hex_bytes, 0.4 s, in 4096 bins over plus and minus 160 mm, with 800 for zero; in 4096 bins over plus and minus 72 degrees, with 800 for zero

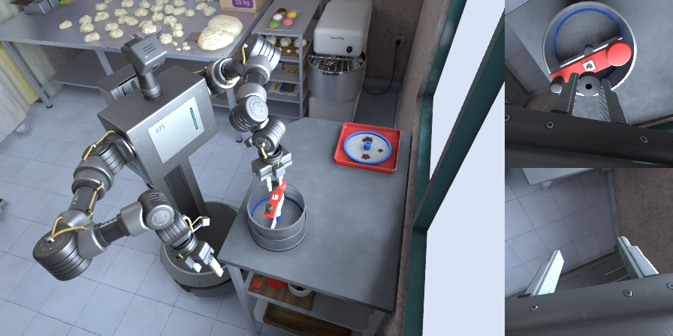R -240 942 453, 29 94 -15, 88 -33 -35, 75. L -25 822 668, 0 100 0, 84 0 54, 28. Camera 1066, -8 74 67, 99 11 0

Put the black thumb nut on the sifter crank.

7FF8008008008008005198077FE856800800800D87
